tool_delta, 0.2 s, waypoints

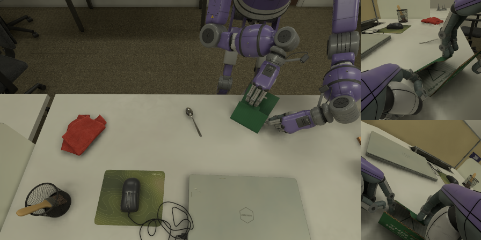R 292 651 485, -8 99 -11, -57 -14 -81, 44, tips 15 17 125, 21 76 125, 4 76 125, -12 76 122. L 366 716 423, -24 86 45, 89 1 46, 0, tips 33 -77 95, 29 -110 121, 6 -40 64, -10 -38 59. Base. Camera 718, -1 86 52, 100 1 0

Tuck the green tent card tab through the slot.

R500508499503500502499t500500500i500501500m500499500r500499500 L497501504498500498500t500500500i495504501m500500500r500501501 B500500500
